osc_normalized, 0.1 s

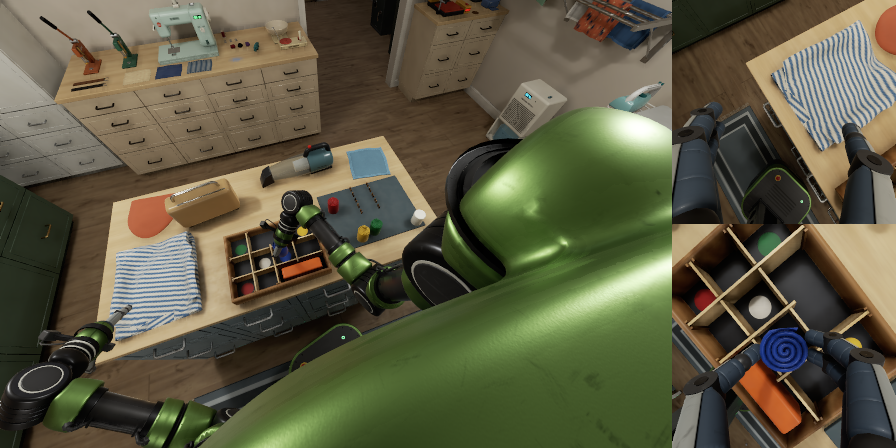R 512 -70 127, 26 23 -94, 67 -75 1, 45, tips 0 -31 145, 12 31 147, -12 31 146. L 467 434 245, 40 32 -86, 63 -77 1, 126, tips 0 75 145, 12 -74 147, -12 -74 147. Base. Head -34 60. Camera 90 -38 933, 41 -28 -87, -56 -83 0

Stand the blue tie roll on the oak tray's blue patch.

[0.002, -0.003, -0.041, 0.000, 0.000, 0.000, 0.52, 0.000, 0.000, 0.000, 0.000, 0.000, 0.000, 0.000, 0.000, 0.000, 0.000, 0.000, 0.000, 0.000, 0.000, 0.000, -1.00, 0.000, 0.000, 0.000, 0.000, 0.000, 0.000, 0.000, 0.000, 0.000, 0.000, 0.000, 0.000, 0.000, 0.000]
